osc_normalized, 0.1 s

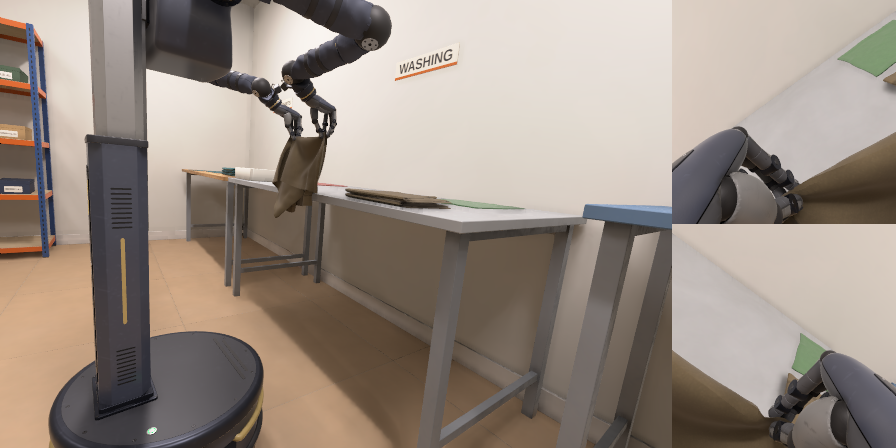R 494 -2 1013, 23 5 -97, 97 -7 22, 0, tips 13 36 124, 21 50 125, 5 52 126, -13 48 122, -28 49 109. L 511 208 1014, 22 -9 -97, -97 7 -22, 0, tips 18 -37 125, 22 -52 126, 5 -51 125, -13 -47 122, -27 -49 110. Base. Camera -192 -926 879, 63 76 -16, 77 -63 8

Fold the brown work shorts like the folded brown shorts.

[0.060, -0.004, -0.056, 0.000, 0.000, 0.000, 0.99, 0.000, 0.000, 0.000, 0.000, 0.000, 0.000, 0.000, 0.000, 0.000, 0.000, 0.000, 0.000, 0.000, 0.000, 0.000, 0.062, -0.003, -0.053, 0.002, 0.005, -0.001, 1.00, 0.000, 0.000, 0.000, 0.000, 0.000, 0.000, 0.000, 0.000, 0.000, 0.000, 0.000, 0.000, 0.000, 0.000, 0.000, 0.000, 0.000, 0.000]
